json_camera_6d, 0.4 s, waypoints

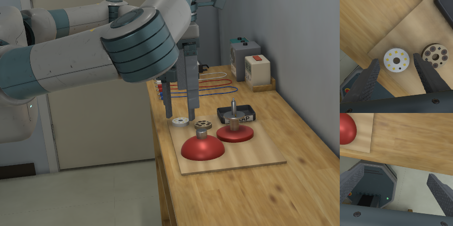R 40 -45 1275, 8 94 34, 14 33 -93, 128. L 33 6 1783, 8 94 35, 88 10 -47, 69. Camera 1423, -8 -93 -35
{"right": {"position": [0.040, -0.045, 1.275], "rotation": [0.987, -0.123, 0.105, 0.141, 0.332, -0.933], "gripper": 0.128}, "left": {"position": [0.033, 0.006, 1.783], "rotation": [0.475, -0.339, 0.812, 0.877, 0.101, -0.470], "gripper": 0.069}}

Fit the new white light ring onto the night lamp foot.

{"right": {"position": [0.040, -0.045, 1.275], "rotation": [0.987, -0.124, 0.105, 0.141, 0.332, -0.933], "gripper": 0.128}, "left": {"position": [0.035, 0.021, 1.788], "rotation": [0.501, -0.336, 0.798, 0.862, 0.111, -0.495], "gripper": 0.069}}
